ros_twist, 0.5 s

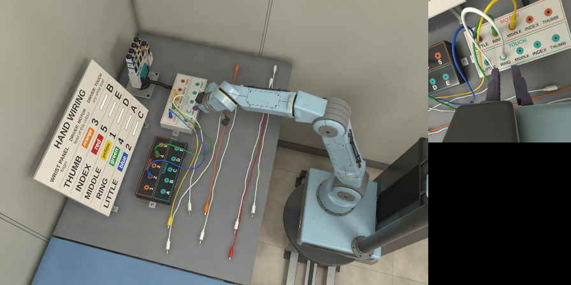R 676 -93 109, 60 -14 -79, -16 -99 5, 19. Base. Camera 468 594 1296, 9 -43 -90, -97 -23 1

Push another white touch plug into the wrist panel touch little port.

twist: {linear: {x: -0.069, y: -0.024, z: 0.062}, angular: {x: -0.46, y: 0.61, z: 0.57}}
gripper: {position: 0.018}
cmd_vel: {linear: {x: 0.000, y: 0.000}, angular: {z: 0.000}}
